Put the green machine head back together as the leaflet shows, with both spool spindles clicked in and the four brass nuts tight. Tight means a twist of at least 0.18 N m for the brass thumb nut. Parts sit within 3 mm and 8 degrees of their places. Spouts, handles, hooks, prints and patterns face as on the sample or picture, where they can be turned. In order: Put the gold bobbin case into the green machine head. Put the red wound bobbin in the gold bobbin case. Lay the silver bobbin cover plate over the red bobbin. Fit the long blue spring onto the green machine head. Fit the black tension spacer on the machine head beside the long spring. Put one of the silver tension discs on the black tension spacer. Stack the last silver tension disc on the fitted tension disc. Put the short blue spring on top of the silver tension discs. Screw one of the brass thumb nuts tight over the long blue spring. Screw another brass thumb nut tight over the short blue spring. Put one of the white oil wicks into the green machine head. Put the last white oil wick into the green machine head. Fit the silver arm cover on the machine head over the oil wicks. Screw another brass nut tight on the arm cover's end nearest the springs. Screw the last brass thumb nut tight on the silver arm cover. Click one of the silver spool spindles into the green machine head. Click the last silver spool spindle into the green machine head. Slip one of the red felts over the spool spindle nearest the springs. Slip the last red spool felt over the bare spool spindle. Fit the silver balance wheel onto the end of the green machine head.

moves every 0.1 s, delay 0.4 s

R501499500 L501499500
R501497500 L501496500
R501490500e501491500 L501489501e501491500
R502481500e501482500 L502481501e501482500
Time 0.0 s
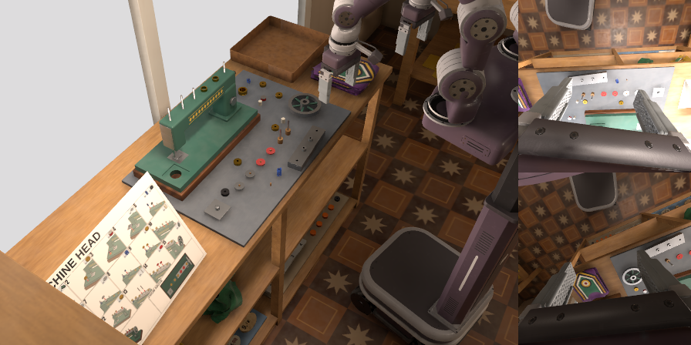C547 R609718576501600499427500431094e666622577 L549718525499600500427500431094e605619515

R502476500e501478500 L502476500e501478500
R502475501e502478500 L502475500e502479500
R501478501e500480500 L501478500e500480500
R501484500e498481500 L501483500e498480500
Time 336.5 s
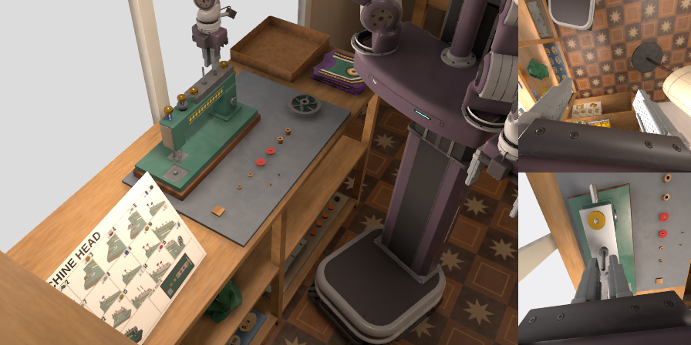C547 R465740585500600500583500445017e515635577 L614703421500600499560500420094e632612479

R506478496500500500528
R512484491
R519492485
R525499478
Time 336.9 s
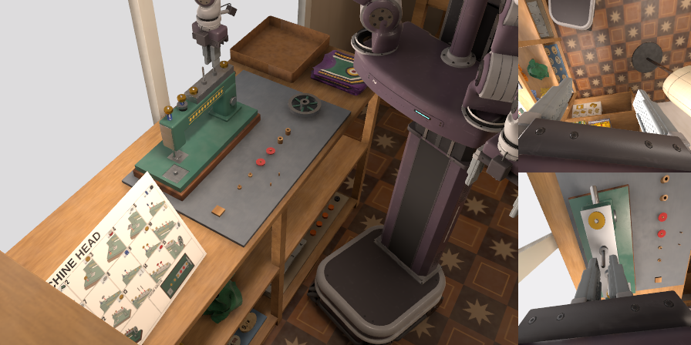C547 R465737585500600500583500445017e517633577 L614703421500600499560500420094e632612479

R527508476500500500500
R525520477
R521532478
R518540479
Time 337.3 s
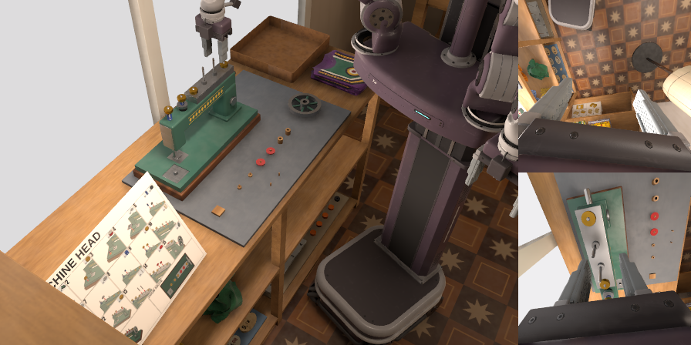C547 R469730581500600500583500445045e521627574 L614703421500600499560499420094e632612479

R517544480
R517545479
R518545479
R519545479499499501500
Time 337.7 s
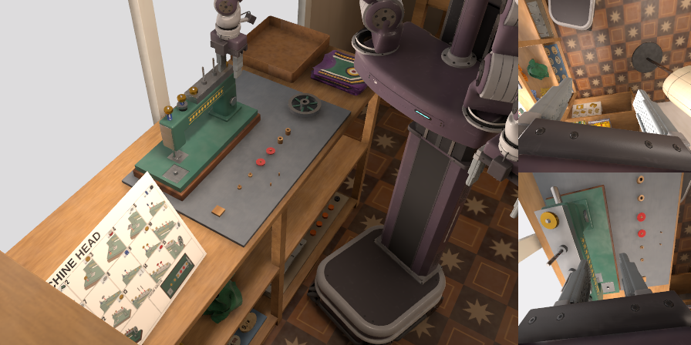C547 R480739571500600500583500445045e522626569 L615703421500600499560500420094e632612479

R518545479
R518544479
R517543480
R516540481
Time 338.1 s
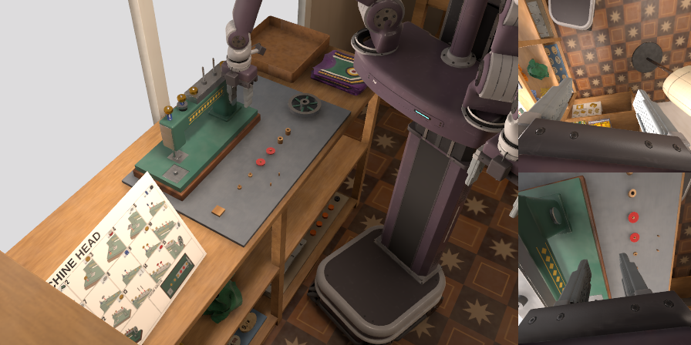C547 R487759561500600501583500444045e514637563 L614703421500600499560500420094e632612479

R515536483
R513532486
R510526488
R507517492
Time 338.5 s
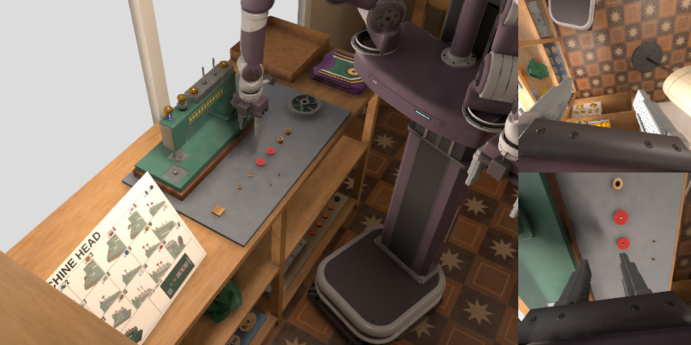C547 R494779552500600500584500445045e507652554 L614703421500600499560500420094e632612479

R505509496
R502504499
R501500500
hold
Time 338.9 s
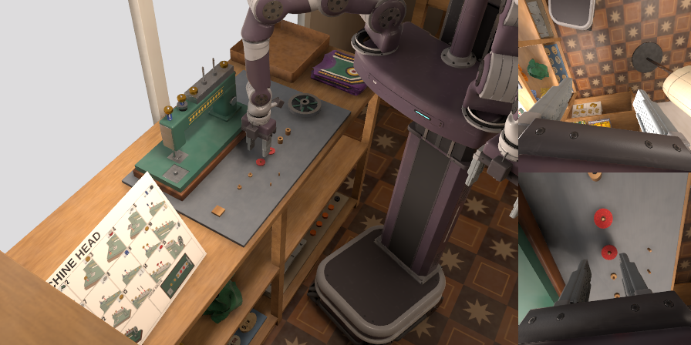C547 R499792546500600500584500445045e505666547 L614703421500600499560500420094e632612479

hold
R500503501
R500507501
R500512501500500499500
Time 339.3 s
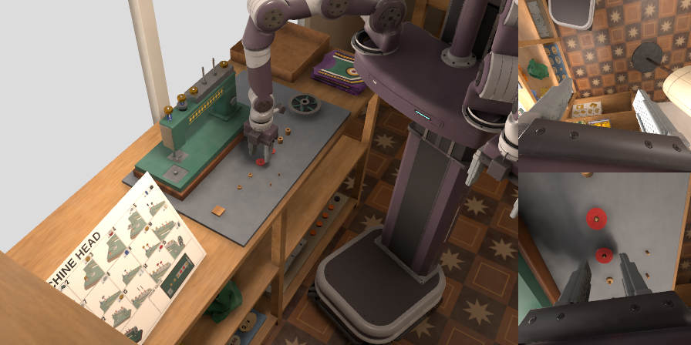C547 R501796544499600500584501445045e505669545 L615703421500600499560500420094e632612479

R501515501
R501513501
R501508501
R501504501
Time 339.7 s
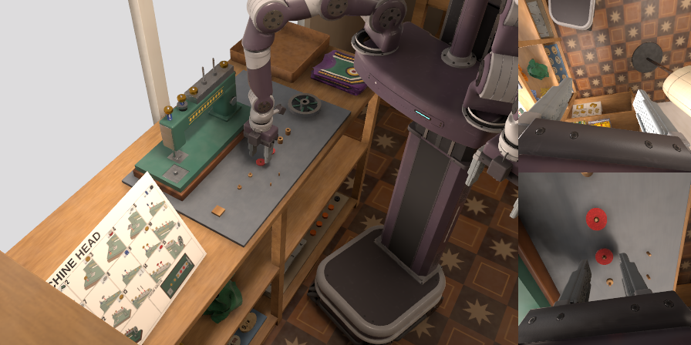C547 R501798545499600500584501445045e505670546 L614703421500600500560500420094e632612479

hold
hold
R501499500499500500460
R501499500499500500460
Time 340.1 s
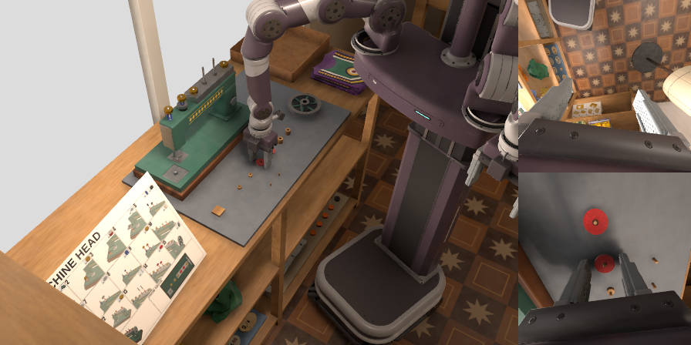C547 R501803545501600500584500445045e504676546 L614703421500600500560500420094e632612479

R501499501500500500460
R501499501500500500490
R500499500500500500490
R500499500500500500490
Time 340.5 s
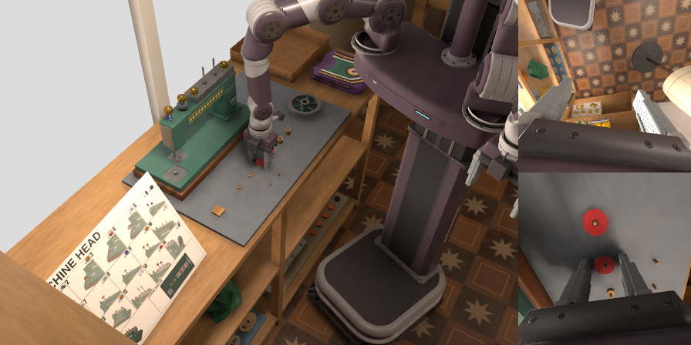C547 R501804545500600500584500445043e504677546 L615703421500600500560500420094e632612479

hold
hold
hold
hold
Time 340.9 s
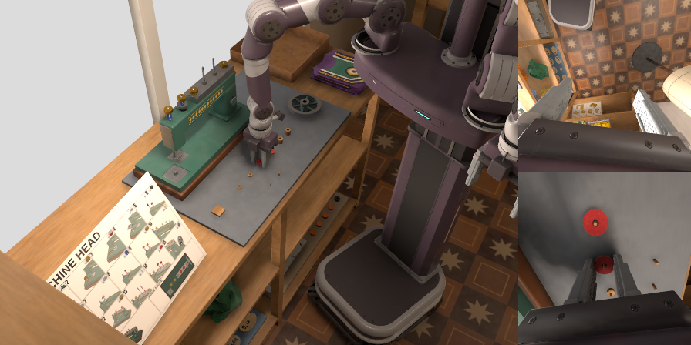C547 R501804545500600500584499445029e504676546 L614703421500600500560500420094e632612479

R501495500
R501489501
R499480502
R496472504
R490464507
R484459511501500500500
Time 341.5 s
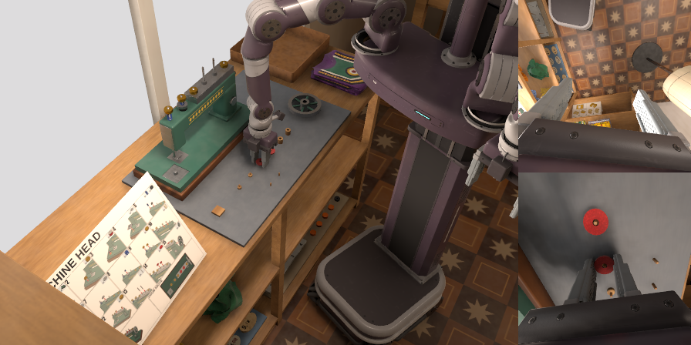C547 R501803545500600500584499445029e504676546 L614703421500600500560500420094e632612479

R481456513
R480454514
R480453514
R480453513500500500500
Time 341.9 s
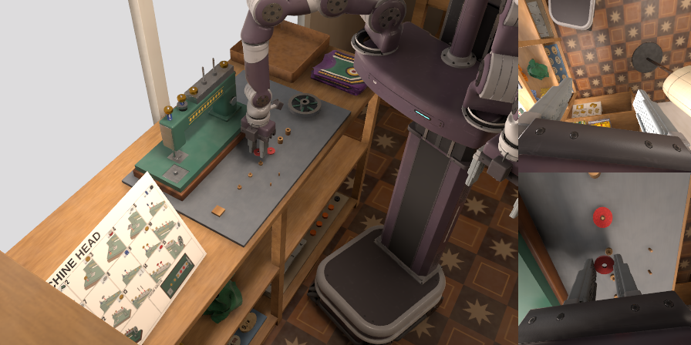C547 R498791546500600500584500445029e505664548 L615703421500600500560500420094e632612479

R480453513
R480453514
R479453514
R480453513
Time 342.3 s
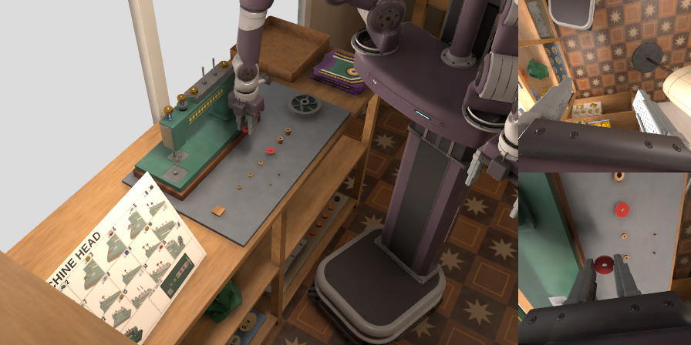C547 R490774551500600500584500445029e509647555 L614703421500600500560500420094e632612479

R480454513
R479454514
R478461515
R476469516501501500500
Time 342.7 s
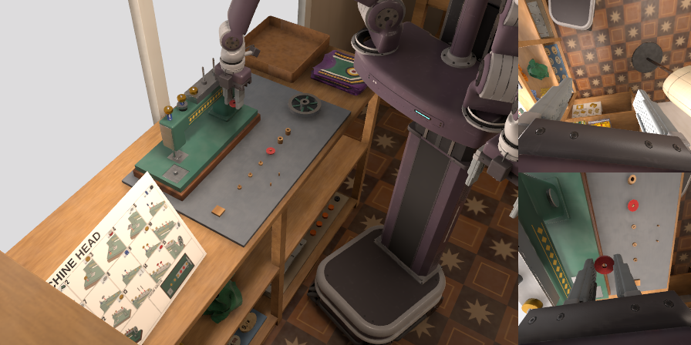C547 R480751558500600500584500445029e516634561 L614703421500600500560500420094e632612479

R472481518
R471492519
R477500516
R484504511
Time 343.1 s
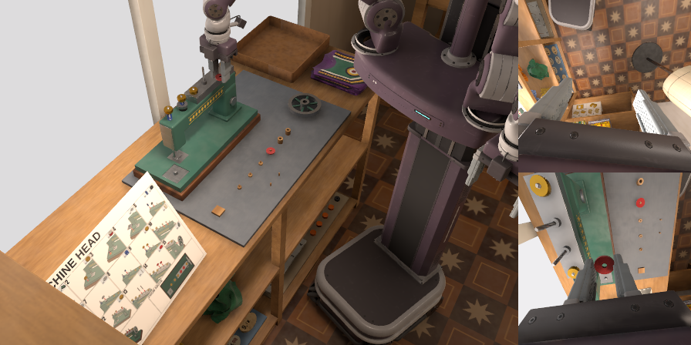C547 R472734563500600499584500445029e521627565 L614703421500600500560500420094e632612479

R493506505
R499507502
hold
R502501500
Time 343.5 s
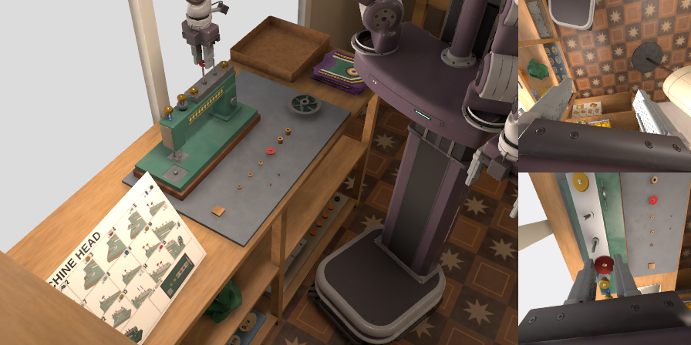C547 R459728571500600500583500445029e517632569 L614703421500600500560500420094e632612479

hold
R501499500
hold
hold
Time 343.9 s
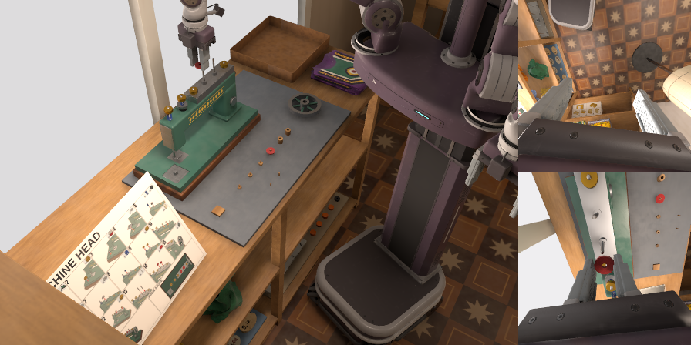C547 R457731572500600500583500445029e515635570 L614703421500600499560500420094e632612479

hold
hold
hold
R502498500
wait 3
R502499501
R503500502
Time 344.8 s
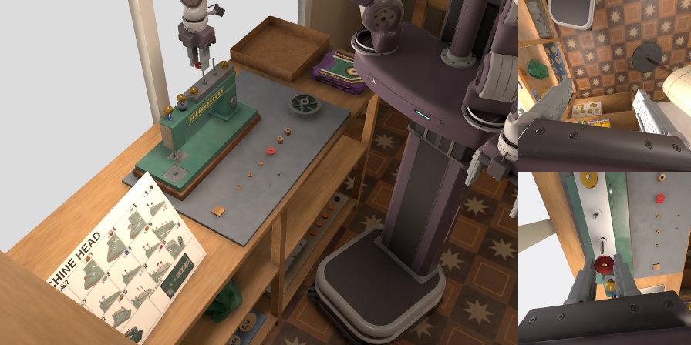C547 R457731572500600500583500445029e515635570 L614703421500600499560500420094e632612479

R503500504
R503500504
R503501504
R503501504
R503500504
R503500504
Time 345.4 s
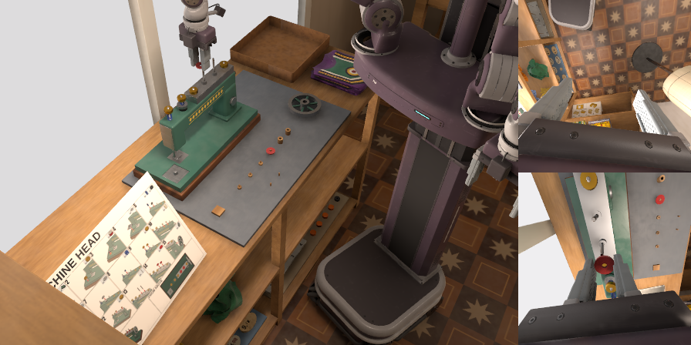C547 R457731573500600500583500445029e515634570 L614703421500600499560500420094e632612479

R503501503
R502502501
R502503500
R502504500
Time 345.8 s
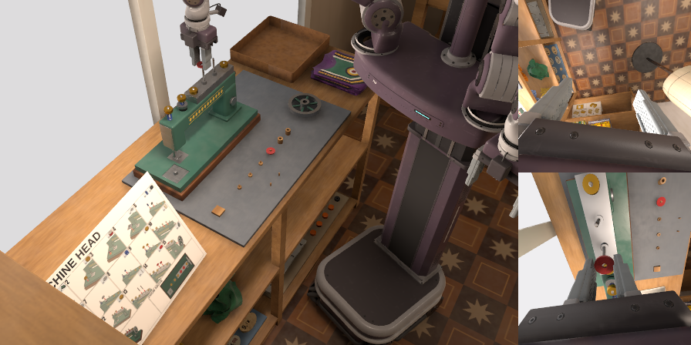C547 R458732575500600500583500445029e515634571 L614703421500600499560500420094e632612479

R501505500
R501505500
R501504500
R502504500
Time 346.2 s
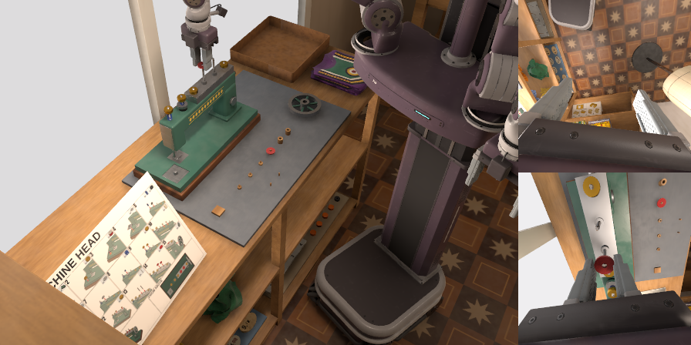C547 R458733575500600500583500445029e515635571 L614703421500600499560500420094e632612479

R502504500
R502505501
R501505501
R501504500
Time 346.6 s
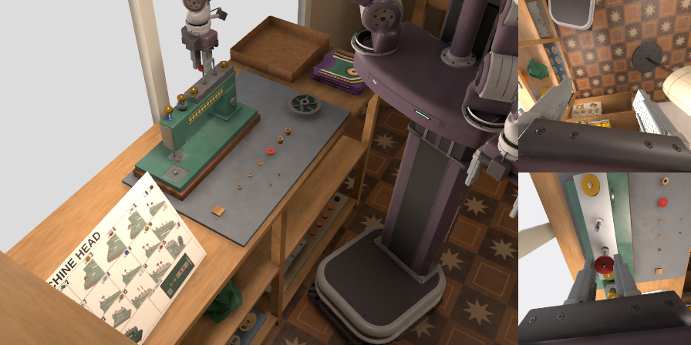C547 R458736575500600500583500445029e514636571 L614703421500600499560500420094e632612479

R501504500
R501504500
R501504500
R502504500
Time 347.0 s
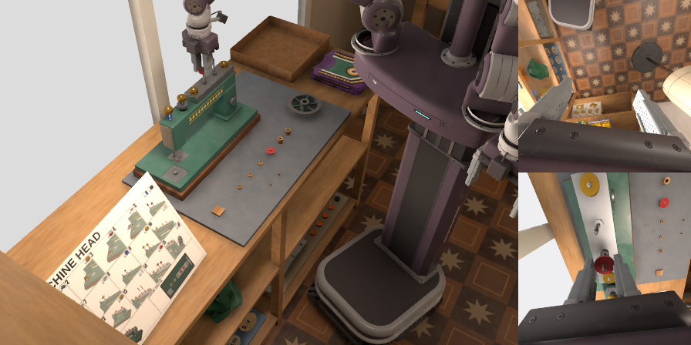C547 R458739576500600500583500445029e513638571 L614703421500600499560500420094e632612479

R502504500
R501504500
R501504500
R502505500
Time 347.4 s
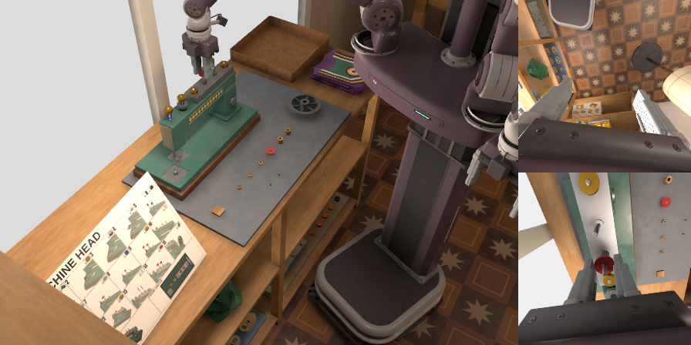C547 R458741575500600500583500445029e512639571 L614703421500600499560500420094e632612479

R502505500
R501504501
R501503501
R501503500
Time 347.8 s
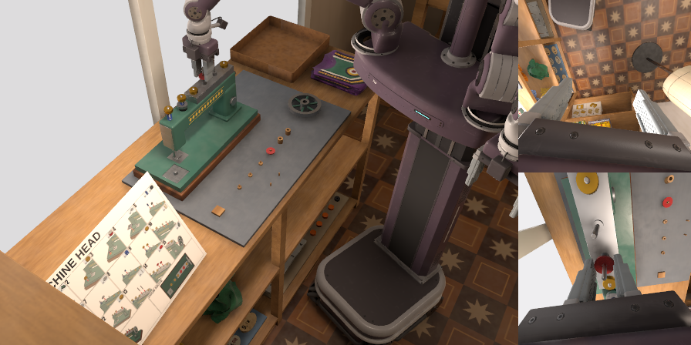C547 R458743575500600500583500445029e511640571 L614703421500600499560500420094e632612479

R501503500
hold
R502499500
R502499500500499500500
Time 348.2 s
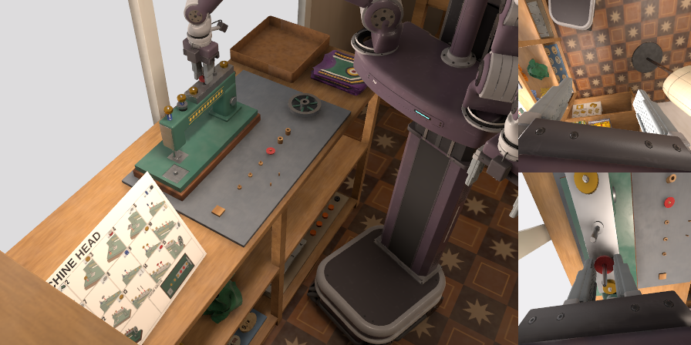C547 R458745576500600500583500445029e510642572 L614703421500600499560500420094e632612479

hold
hold
R501499500500500500511
hold
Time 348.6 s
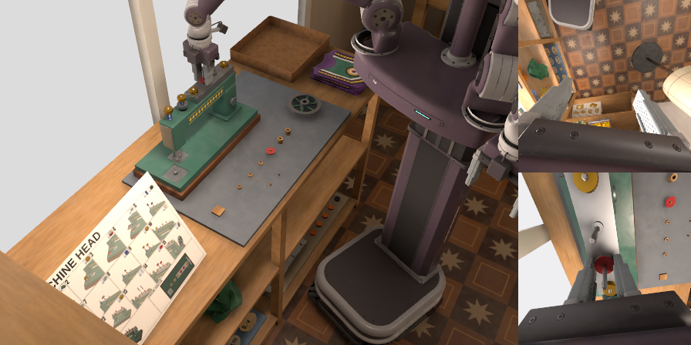C547 R458747575500600500583500445029e510642572 L614703421500600499560500420094e632612479

hold
hold
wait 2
R502496500
R502492501
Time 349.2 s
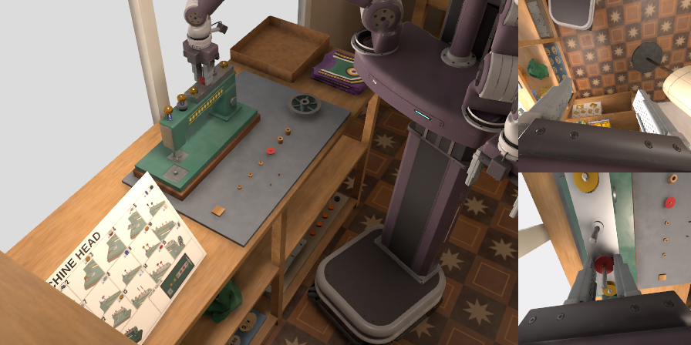C547 R458747575500600500584500445029e510642572 L614703421500600499560500420094e632612479

R502486501
R502478500
R502472500
R502471500
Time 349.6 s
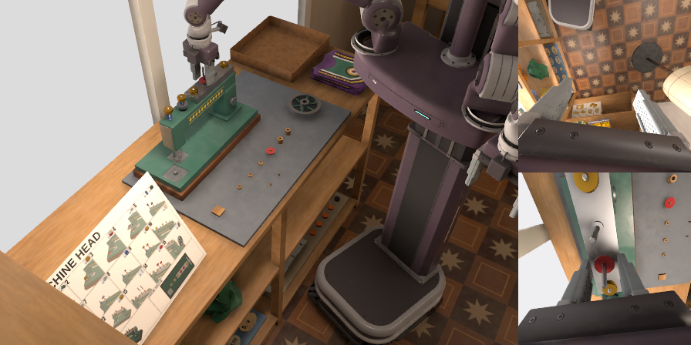C547 R458746575500600500584500445040e510642572 L614703421500600499560500420094e632612479

R502475500
R501482500500501500500
R501491500
R501496500
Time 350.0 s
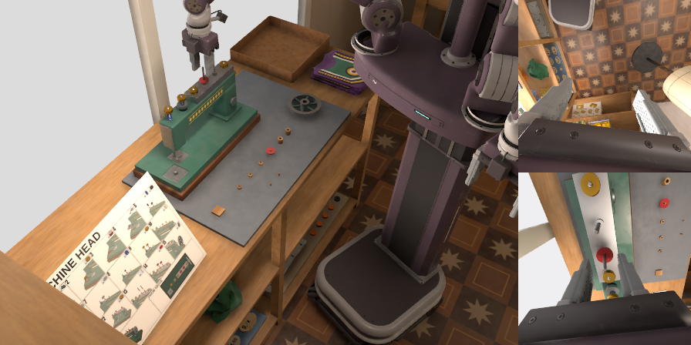C547 R458736576500600500584500445040e513637571 L614703421500600499560500420094e632612479

hold
hold
hold
B496499500
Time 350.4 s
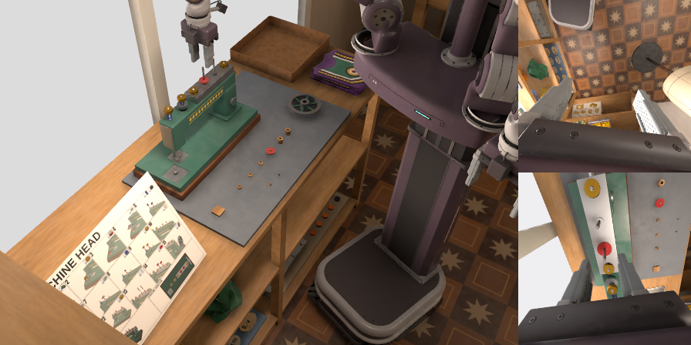C547 R459730575500600500583500445040e516633571 L614703421500600499560500420094e632612479

B485495500
B474491500
B472490500
B481493499
hold
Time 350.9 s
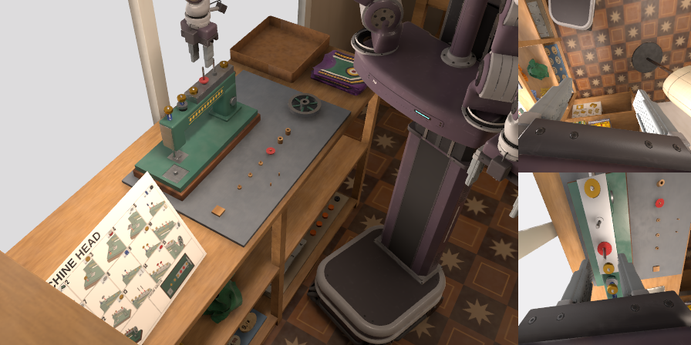C547 R459730576500600500583500445040e516633572 L614703421500600500560500420094e633612479

hold
hold
hold
hold
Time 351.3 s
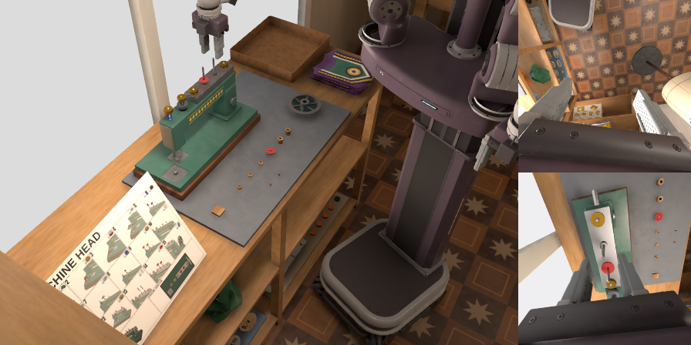C547 R466729587499600500583500444040e523633581 L622702433499600499560499420094e639612489

hold
hold
hold
hold
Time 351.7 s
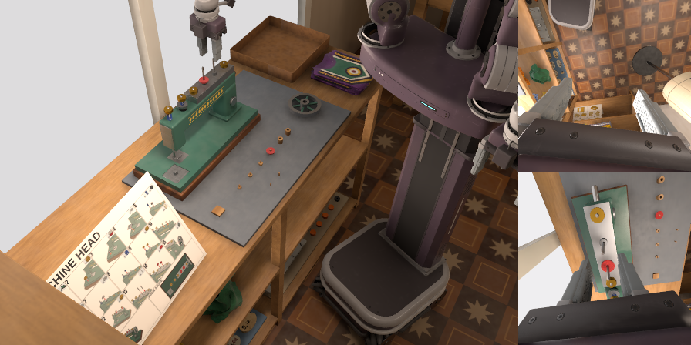C547 R464730583500600501583500445040e522633580 L619704429500600500560500420094e639612488

hold
R505499496500500500504
R512498495
R520499490
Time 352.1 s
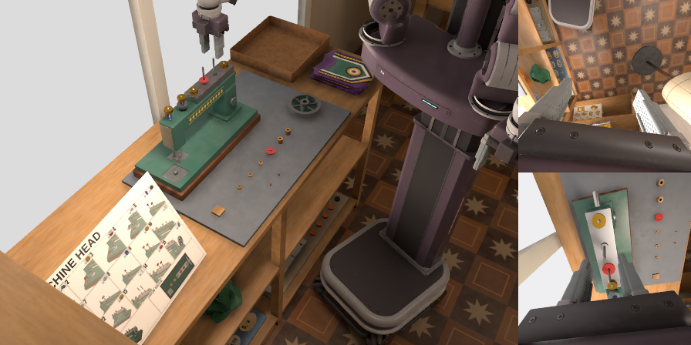C547 R466730586500600500583500444040e522633581 L621703432500600499560499420094e639612488

R528502484
R535509478
R538516474
R537526475
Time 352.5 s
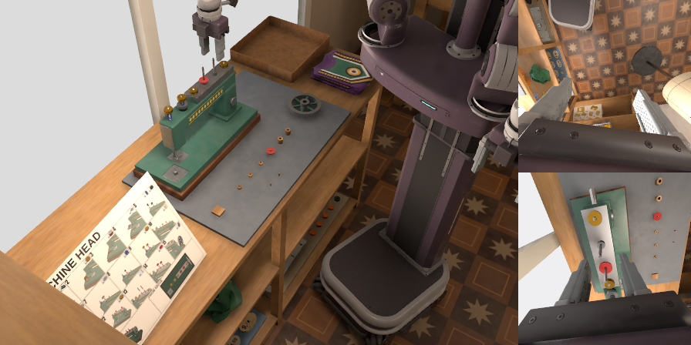C547 R467730584500600500583500444044e523632580 L620703430500600500559500420094e639612488

R534535478
R528542483
R523546486
R520548488499499500500
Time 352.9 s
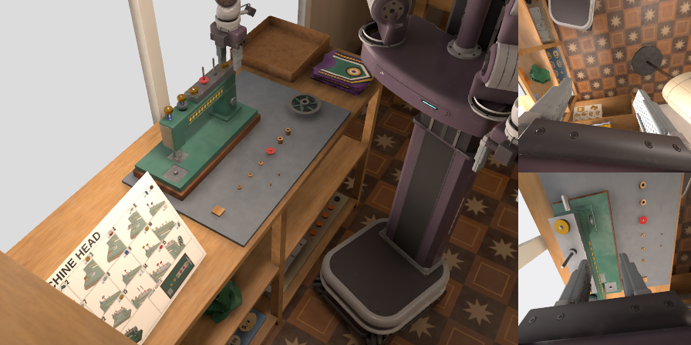C547 R481734575500600500583501444044e529626575 L621703431500600499560500420094e639612488

R519549489
R518549489
R518549488
R518549488
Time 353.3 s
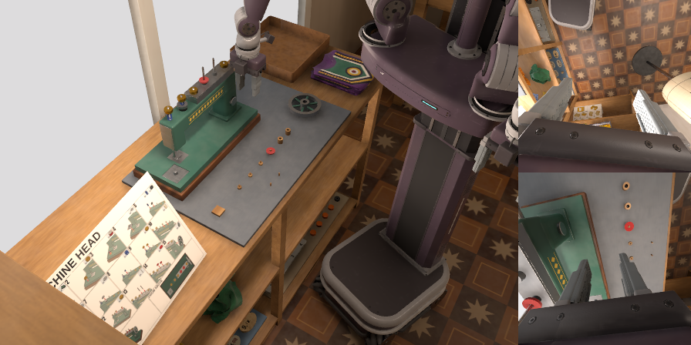C547 R493752566500600501583500444044e524632569 L621703431500600499560500420094e639612488

R518547490
R515540491e488537487 Le501500500
R513532493e491531488
R509522496
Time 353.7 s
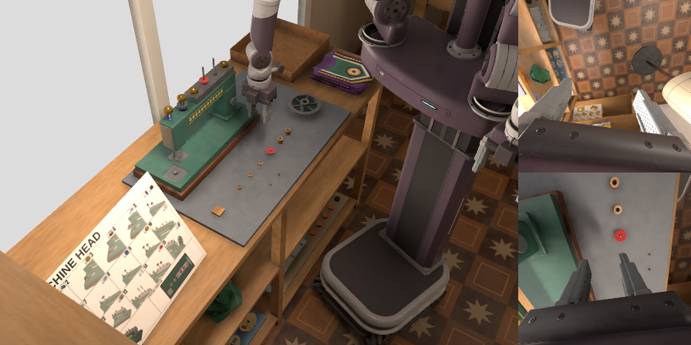C547 R501775561500600501584500445044e516649564 L621703431500600499560500420094e639612488

R505512498
R503505499
hold
hold
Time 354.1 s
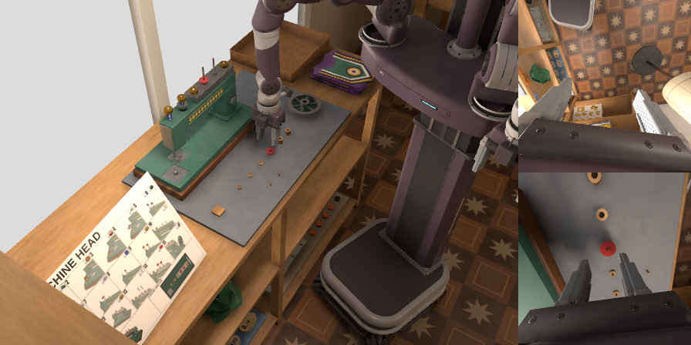C547 R508793557500600501584500445044e512665558 L621703430500600499560500420094e639612488

hold
hold
hold
R500499501
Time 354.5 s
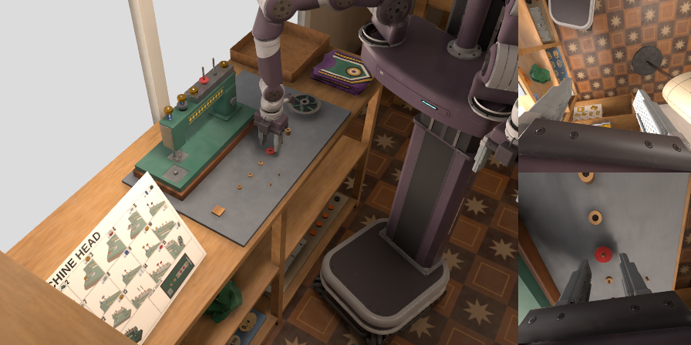C547 R509796556500600501584500445044e511669557 L621703431500600499560500420094e639612488

hold
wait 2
R501503501
R501507502
R502511502499500500500
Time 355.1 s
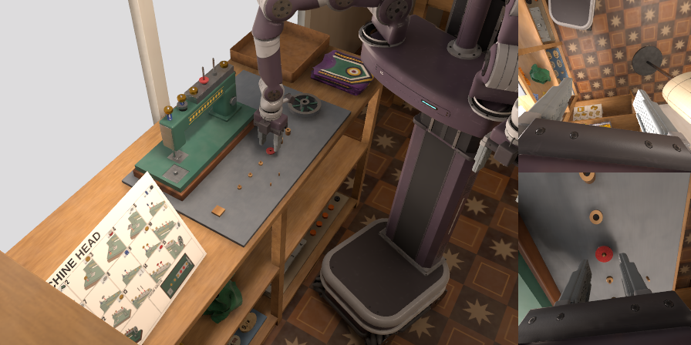C547 R508796556500600501584500445044e511669557 L621703431500600500560500420094e639612488

R503514503
R502513502
R501509501
hold
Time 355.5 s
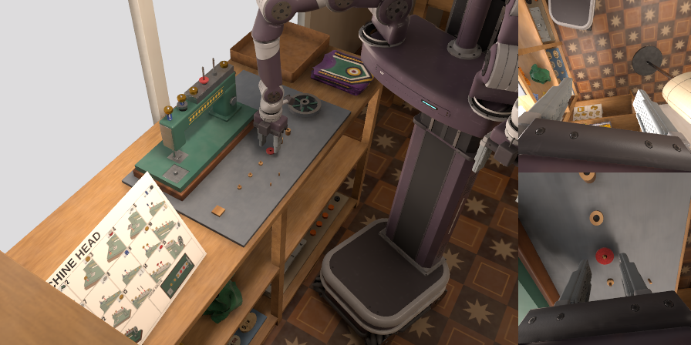C547 R508799557500600500584500445044e511671557 L621703430500600500560500420094e639612488

R501500501
R501499501500500500460
R501499500500500500460
R501499500500500500460
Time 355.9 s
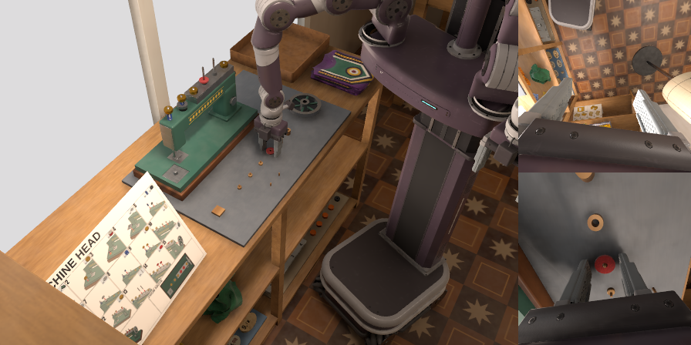C547 R509804557500600500584500445044e510676558 L621703431500600499560500420094e639612488

R501499500500500500490
R501499501500500500490
R501499501500500500490
hold
